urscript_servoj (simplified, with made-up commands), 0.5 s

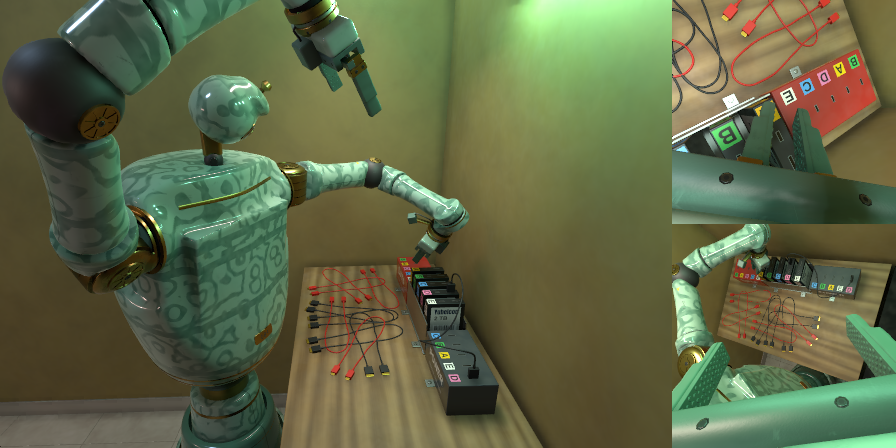R joints 149 23 -86 80 -65 94 -8, 367 21 690, 11 62 -78, 80 -52 -29, 110. L joints 91 73 -100 95 135 -141 71, 349 520 197, -49 31 -82, 16 95 27, 19. Torso joints 334. Base. Camera 645 -542 700, -46 82 -34, 88 48 -2
right: servoj([2.6017, 0.3939, -1.5053, 1.3981, -1.1403, 1.6469, -0.1343])
right: rq_move(0)
left: servoj([1.5836, 1.2739, -1.7374, 1.6494, 2.3526, -2.4583, 1.2421])
left: rq_move(212)
set_torso([0.334])
set_base([0.000, 0.000, 0.0000])

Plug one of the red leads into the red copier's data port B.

left: servoj([1.3954, 1.5229, -1.7565, 1.8524, 2.0855, -2.3603, 0.8463])
left: rq_move(129)
